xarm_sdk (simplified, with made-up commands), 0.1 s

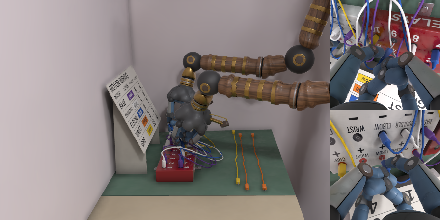R 728 -224 76, 29 29 -91, 64 65 41, 0, tips 0 17 150, 14 1 179, 0 -24 111, -14 1 179. L 680 -27 88, 39 -39 -83, -58 59 -56, 0, tips 0 -17 150, 15 0 179, 0 25 111, -13 1 179. Base. Camera 522 1474 600, 13 -96 -25, -99 -12 -6
right.set_servo_cartesian([728.1, -223.8, 76.5, 155.8, 0.0, 135.1])
right.set_gripper_position(0)
right.move_thumb(0.0, 17.2, 150.4)
right.move_index(13.8, 1.0, 179.1)
right.move_middle(0.0, -24.0, 111.2)
right.move_ring(-13.8, 1.2, 179.1)
left.set_servo_cartesian([679.5, -27.2, 87.9, -146.2, 0.1, -135.2])
left.set_gripper_position(0)
left.move_thumb(0.0, -17.3, 149.8)
left.move_index(15.3, -0.2, 179.1)
left.move_middle(0.0, 25.1, 110.7)
left.move_ring(-12.9, 0.7, 179.0)
base.move(0.0, 0.0, 0.0)

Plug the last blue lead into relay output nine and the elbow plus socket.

right.set_servo_cartesian([728.7, -222.0, 75.7, 163.1, 0.0, 135.2])
right.move_thumb(0.0, 20.5, 148.7)
right.move_index(8.1, -0.1, 176.2)
right.move_middle(0.0, -25.6, 113.5)
right.move_ring(-7.7, 0.0, 176.1)
left.set_servo_cartesian([679.6, -27.2, 88.1, -146.1, 0.0, -135.2])
left.set_gripper_position(2)
left.move_thumb(0.0, -20.7, 145.7)
left.move_index(11.9, -0.5, 177.5)
left.move_middle(0.0, 25.7, 112.9)
left.move_ring(-8.3, 0.7, 176.5)
base.move(0.1, 0.0, 0.0)
